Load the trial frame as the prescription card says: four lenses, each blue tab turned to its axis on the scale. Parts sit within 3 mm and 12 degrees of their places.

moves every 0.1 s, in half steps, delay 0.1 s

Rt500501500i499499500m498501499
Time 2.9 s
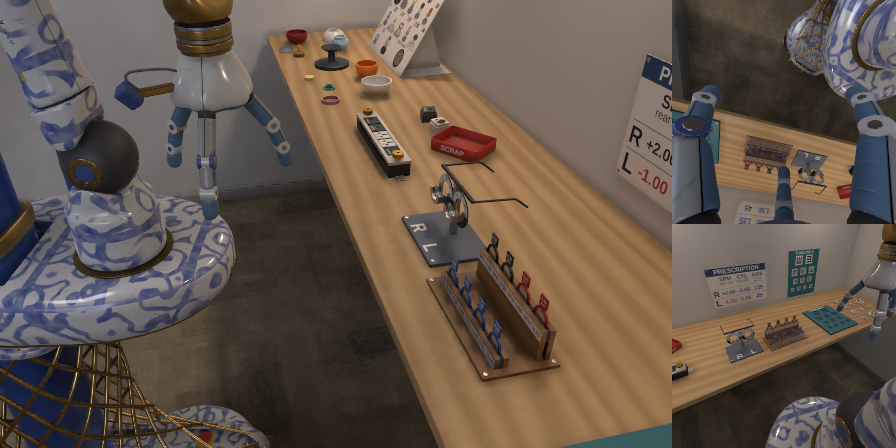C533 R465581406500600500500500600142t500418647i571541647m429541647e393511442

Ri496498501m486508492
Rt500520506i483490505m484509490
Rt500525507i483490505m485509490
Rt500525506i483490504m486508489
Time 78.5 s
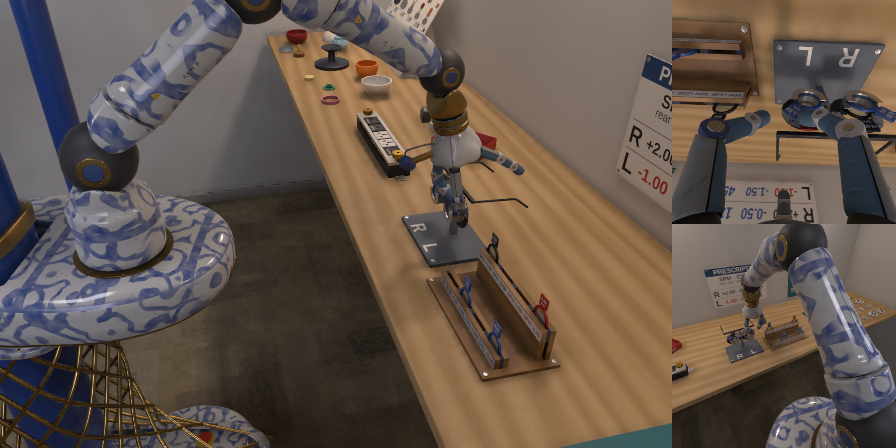C533 R556635481525597505525489596094t500473646i523514646m404555628e471537457

R495484495t500467500i528516500m545474518
R490466491t500462500i533519500m540477518
R480446499t500467499i532518499m526485511
R469432511t500477499i523513499m500500502
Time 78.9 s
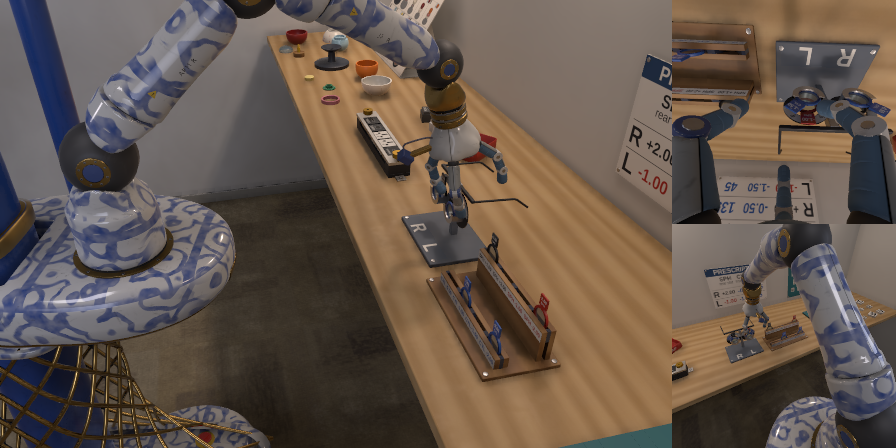C533 R554631480525597505525488596107t500442647i548528648m439535645e469535456

R455426533501502502500t500481500i518510499m489506501
R445428549501504502500t500489501
R448436553501504502500t500495500m495503500
R456446547t500496499
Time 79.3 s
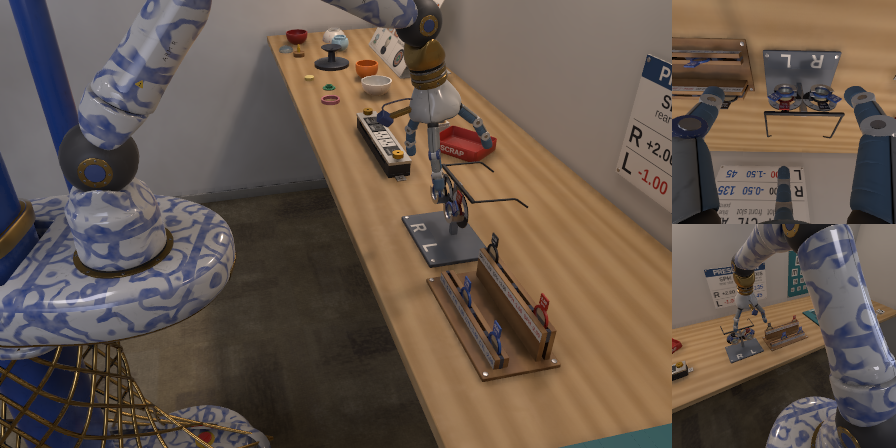C533 R545615488525597506526488596142t500420647i570540646m429540646e459527457

R467460535t500498499
R478474522500502502500t500499500
R489486512
hold
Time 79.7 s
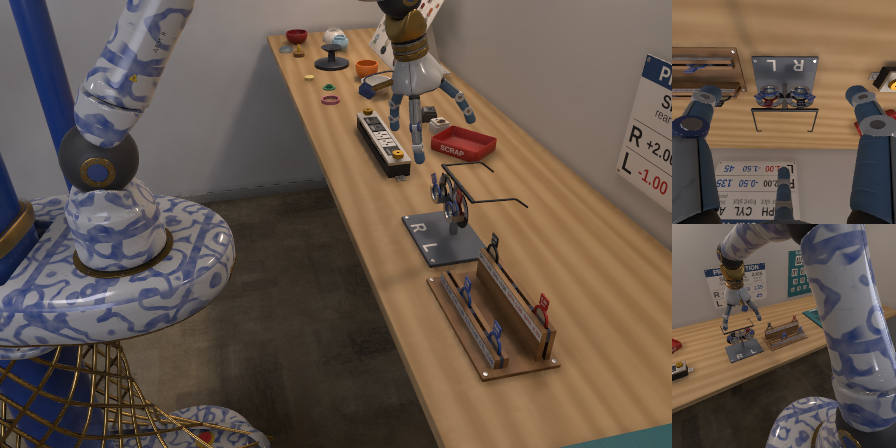C533 R538608494524597505528488595142t500418646i571541646m429541646e453523459

hold
hold
hold
hold
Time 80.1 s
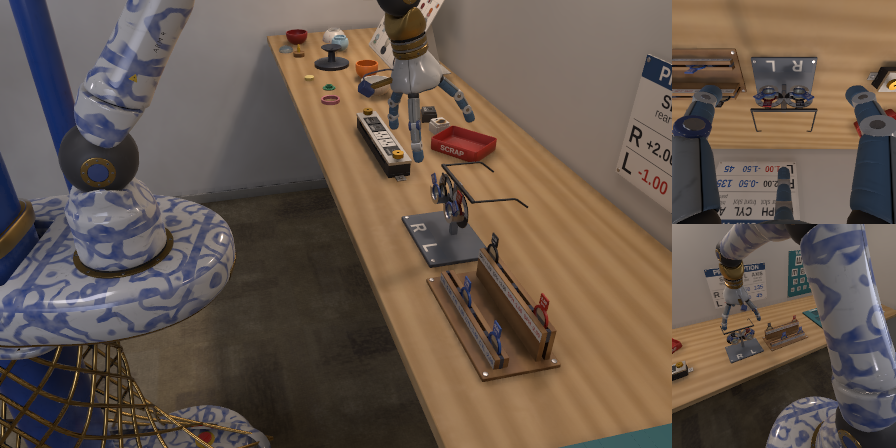C533 R538608494524597505528488595142t500418647i571541646m429541646e453523459

hold
hold
hold
hold
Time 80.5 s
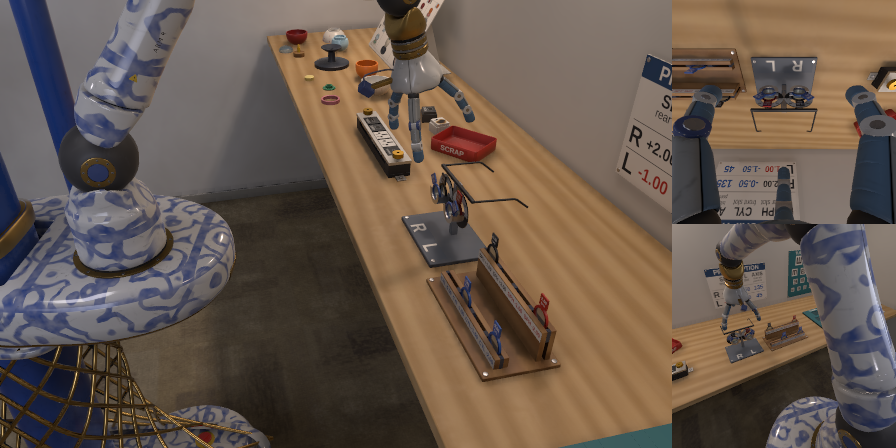C533 R538608494524597505528488595142t500418647i571541646m429541646e453523459

done
